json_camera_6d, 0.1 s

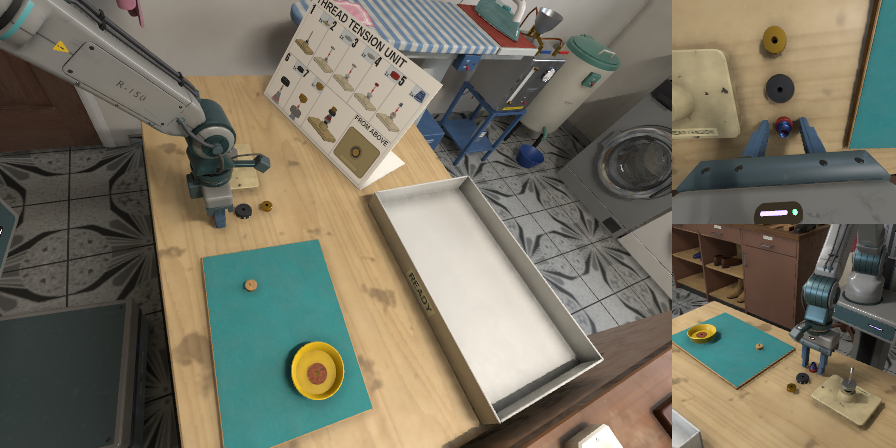R -248 -24 670, -23 55 81, 35 82 -46, 42. Camera 598, 23 -55 -81
{"arm": {"position": [-0.248, -0.024, 0.670], "rotation": [0.908, -0.183, 0.377, 0.353, 0.817, -0.455], "gripper": 0.042}}

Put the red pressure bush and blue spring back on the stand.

{"arm": {"position": [-0.248, -0.024, 0.669], "rotation": [0.908, -0.182, 0.378, 0.353, 0.817, -0.456], "gripper": 0.019}}
